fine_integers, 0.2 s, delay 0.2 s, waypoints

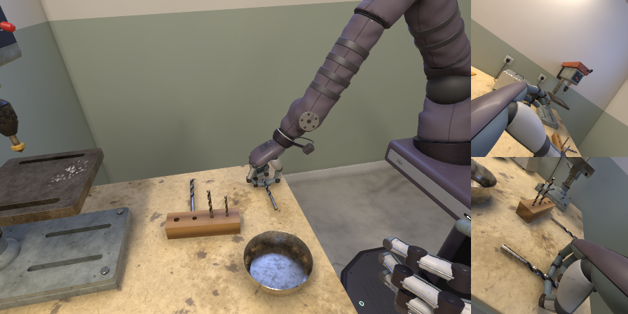R 600 -179 -5, 0 0 -100, 100 2 0, 0, tips 17 30 121, 17 50 122, 7 36 67, -9 35 59, -22 34 53. L 547 279 287, 32 -93 -20, -93 -26 -25, 114, tips 15 24 137, 21 -109 141, 4 -109 141, -13 -110 136, -28 -111 118. Camera 775 425 519, -12 -83 -55, -98 17 -4
60015,-17881,-487,21983,22436,48,0,1658,3020,12122,1723,5024,12206,677,3591,6719,-898,3463,5914,-2244,3443,5306,54710,27948,28709,15051,-14023,14793,11420,1505,2438,13741,2106,-10926,14062,398,-10931,14050,-1255,-10998,13595,-2802,-11108,11814

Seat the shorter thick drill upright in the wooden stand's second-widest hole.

60083,-18174,-68,21611,22346,-425,0,1679,3385,11993,1800,4661,11971,677,3791,6519,-898,3663,5713,-2344,3542,5206,54674,27892,28723,15058,-14033,14799,11420,1505,2438,13741,2106,-10926,14062,398,-10931,14050,-1255,-10998,13595,-2802,-11108,11814
